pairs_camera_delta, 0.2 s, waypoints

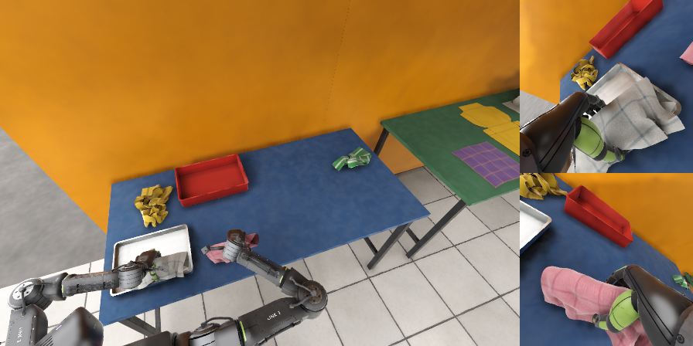R -112 321 1078, 1 66 75, -6 -75 66, 40, tips 16 12 124, 21 75 126, 4 58 126, -12 63 121, -28 67 109. L -431 395 1040, 2 66 75, 19 73 -66, 80, tips 16 3 124, 21 -93 125, 3 -92 125, -13 -90 121, -28 -89 109. Base. Camera 1909, -2 -67 -74

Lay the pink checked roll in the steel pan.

R: position x=+0 y=-1 z=-1 rotation rx=+0.0 ry=-0.1 rz=+0.1 grip=-15 thumb thumb_x=+1 thumb_y=+24 thumb_z=-4 index index_x=+0 index_y=-16 index_z=-3 middle middle_x=+0 middle_y=-7 middle_z=-3 ring ring_x=+0 ring_y=-1 ring_z=+0 little little_x=+0 little_y=-1 little_z=+0 | L: position x=+0 y=-1 z=-1 grip=-15 thumb thumb_x=-1 thumb_y=-25 thumb_z=+1 index index_x=+0 index_y=+12 index_z=+1 middle middle_x=+0 middle_y=+9 middle_z=-1 ring ring_x=+0 ring_y=+4 ring_z=+0 little little_x=+0 little_y=+0 little_z=+0 | base forward=+1 left=+9 turn_left=-0.1
